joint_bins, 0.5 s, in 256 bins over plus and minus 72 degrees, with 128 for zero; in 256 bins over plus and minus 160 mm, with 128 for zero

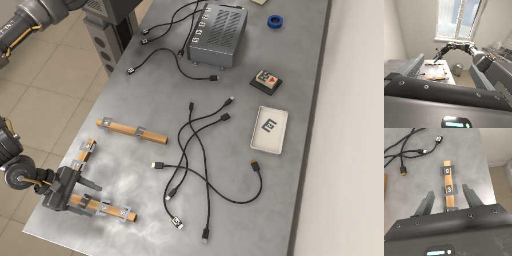R joints 109 98 -119 80 -44 24 -120, 433 -700 72, 63 23 -74, 35 -94 0, 68. L joints 86 20 -44 140 -48 -13 -62, 315 -79 456, -2 -100 -7, -100 2 -6, 110. Torso joints 751. Base. Camera 866 -756 940, -31 40 -86, 84 54 -6

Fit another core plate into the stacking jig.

123 122 116 125 146 131 134 158 128 128 128 128 128 128 128 255 128 128 128 128
